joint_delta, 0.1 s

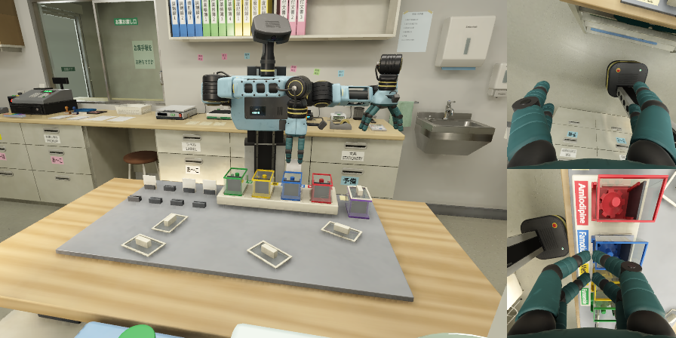R joints 99 -4 -91 62 99 -92 75, 490 77 996, 0 0 -100, 99 -16 0, 0, tips 18 -7 131, 19 7 131, -19 7 131, -19 -8 130. L joints 116 102 -88 125 -78 116 -64, 301 421 1065, 0 0 -100, 0 -100 0, 112, tips 19 66 131, 19 -66 131, -19 -66 131, -19 66 131. Torso joints 673. Base. Camera 1382 -48 1281, -94 -1 -34, -1 100 0

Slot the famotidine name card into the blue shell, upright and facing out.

R499503501503500502500500t500510496i500482491m500485493r500515493 B500500500
